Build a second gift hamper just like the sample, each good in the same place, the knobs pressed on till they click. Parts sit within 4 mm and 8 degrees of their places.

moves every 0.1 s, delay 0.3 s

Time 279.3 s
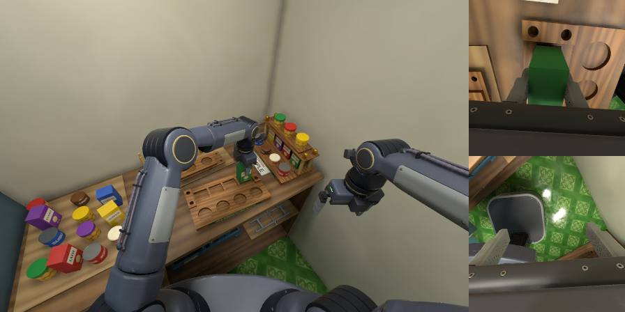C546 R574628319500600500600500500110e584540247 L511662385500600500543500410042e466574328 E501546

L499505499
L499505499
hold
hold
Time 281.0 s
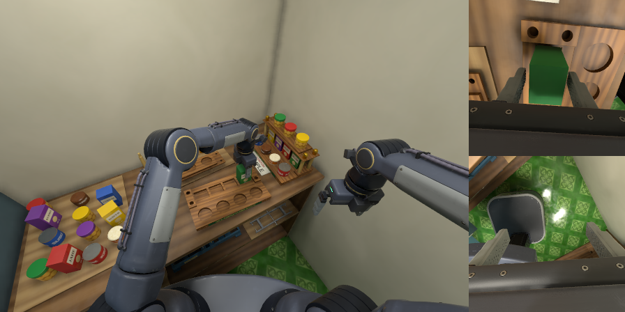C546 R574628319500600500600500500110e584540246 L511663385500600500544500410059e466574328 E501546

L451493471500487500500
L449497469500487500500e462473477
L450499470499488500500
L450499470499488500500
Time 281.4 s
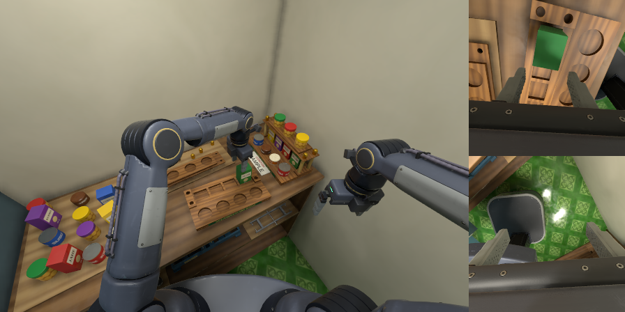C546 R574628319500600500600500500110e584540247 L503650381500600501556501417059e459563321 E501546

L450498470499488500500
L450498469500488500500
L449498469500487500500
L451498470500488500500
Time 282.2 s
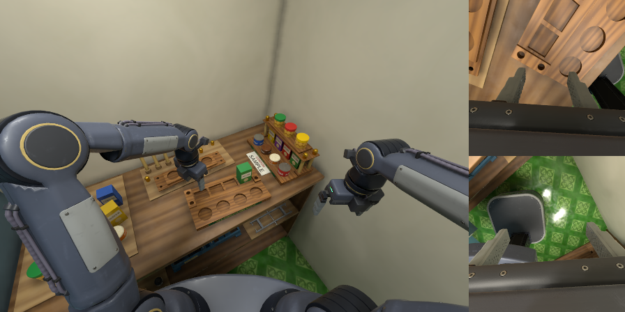C546 R574628319500600500600500500110e584540247 L462649356501600501582500442059e433545297 E501546

L450498469500488500500
L450498470500488500500
L450499470499488500500
L451499470499488501500
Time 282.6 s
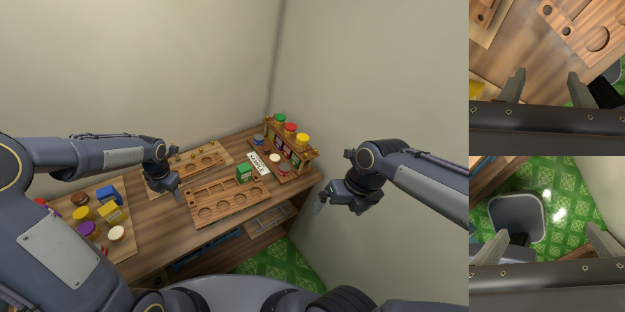C546 R574628319500600500600500500110e584540247 L441648343500600501591500458059e425541283 E501546

L451499470500487501500
L451498470500487500500
L451498470500488500500
L450498469500488501500
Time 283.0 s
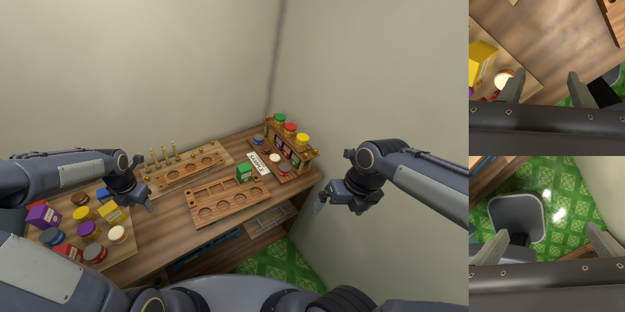C546 R574628319500600500600500500110e584540247 L420648331500600500597500475059e421539271 E501546

L451499470499488501500
L451499470499488500500
L451499471500488500500
L450499470500487501500
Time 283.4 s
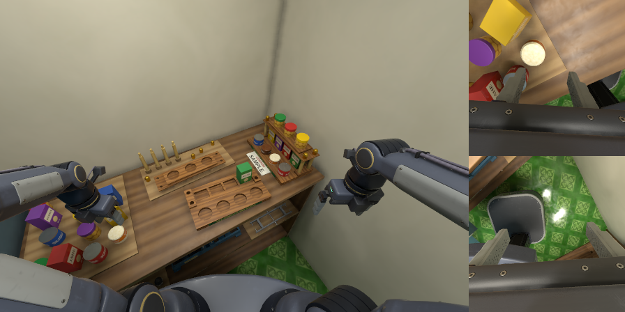C546 R574628319500600500600500500110e584540247 L399648318500600501600500493059e421538262 E501546

L454502471500488501500
L457507473499488500500
L469514481500490500500
L486518491500494501500
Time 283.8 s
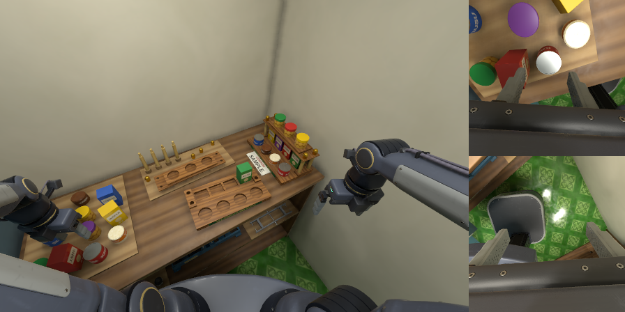C546 R574628319500600500600500500110e584540247 L379647306500600500599500511059e420539262 E501546

L496513497500497501500
L500505499
hold
hold
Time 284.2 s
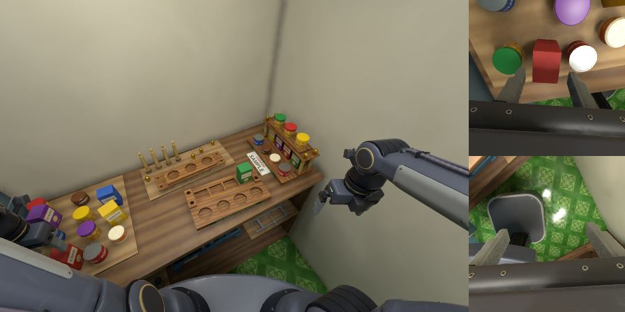C546 R574628319500600500600500500110e584540247 L366652298500600500597500524059e416541269 E501546

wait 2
L501500500
L502500500
L502500500
hold
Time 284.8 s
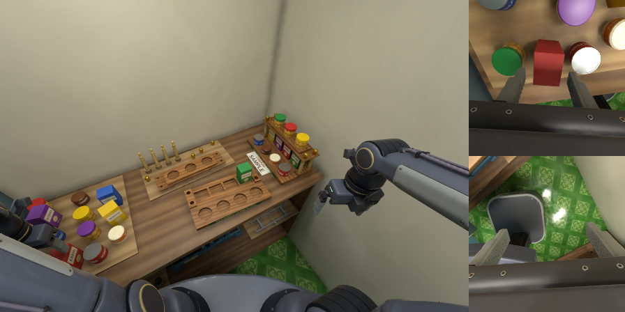C546 R574628319500600500600500500110e584540247 L366654298500600500597500525059e415542270 E501546

hold
L501505500
L500511500
L500518499
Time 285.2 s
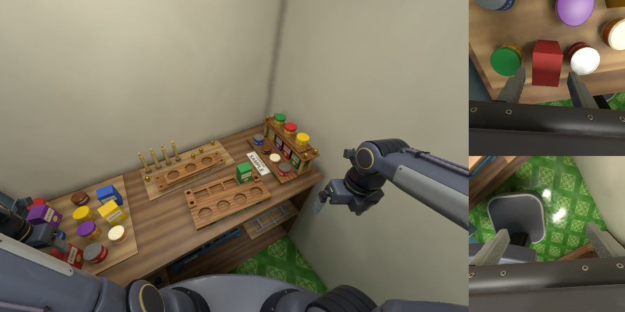C546 R574628319500600500600500500110e584540247 L366654298500600500597500525059e415542270 E501546

L500523499
L500524499
L500519499
L500510499
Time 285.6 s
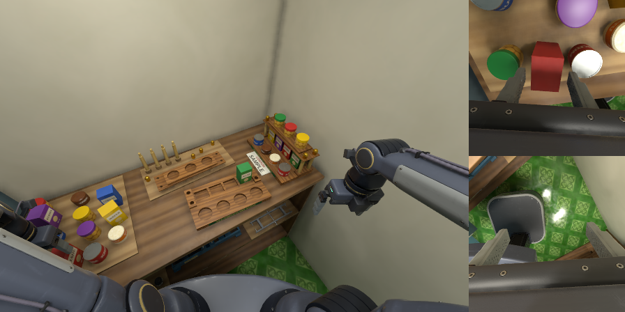C546 R574628319500600500600500500110e584540247 L366658299500600500597500525059e413543272 E501546

L501503499
hold
L501499500500500500460
L500499500500500500460
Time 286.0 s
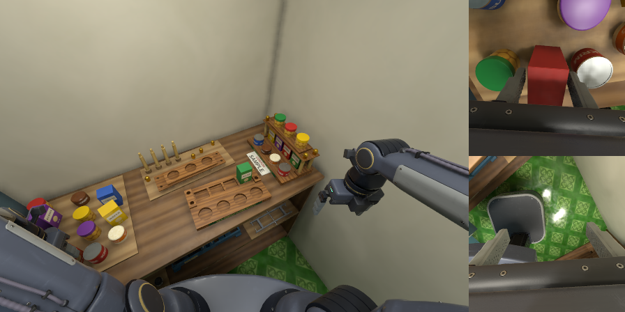C546 R574628319500600500600500500110e584540247 L366667298500600500597500525059e410546277 E501546

L500499499500500500460
hold
hold
L501500500500500500460
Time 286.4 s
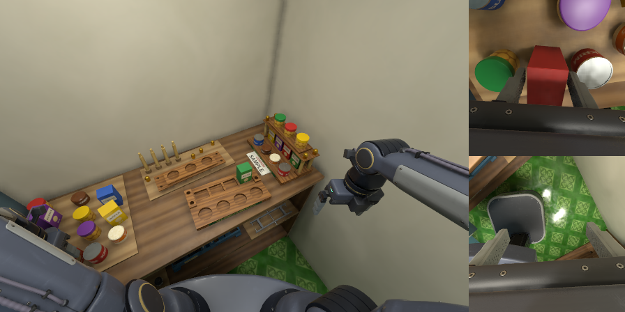C546 R574628319500600500600500500110e584540247 L366667299500600500597500525059e410546277 E501546

L501500500500500500490
L500500500500500500490
L500500499500500500490
hold
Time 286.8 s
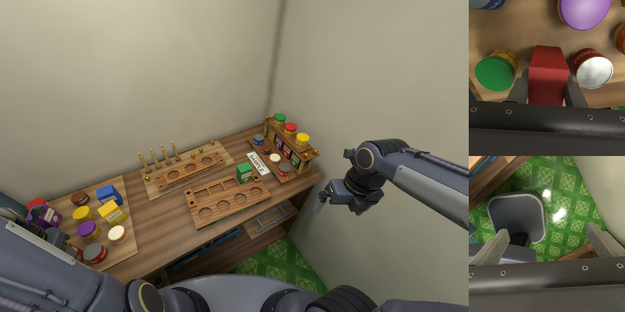C546 R574628319500600500600500500110e584540247 L366667299500600500597500525042e410546277 E501546

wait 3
L500491500500501500500
L501479500500503500500
L503464501500507500500
L509457504500511500500
L524465513500513500500
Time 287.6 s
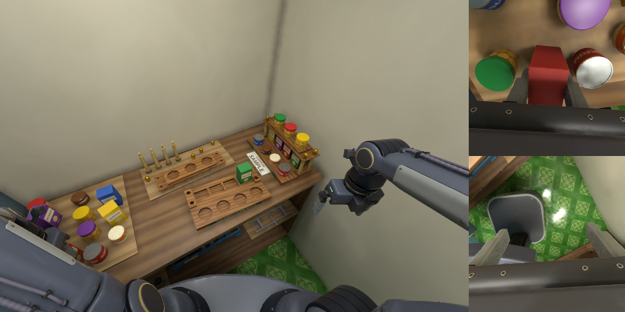C546 R574628319500600500600500500110e584540247 L366666298500600500597500525042e410546277 E501546

L539482523500513500500
L547494528500513500500
L548499529500513500500
L549501529500513499500
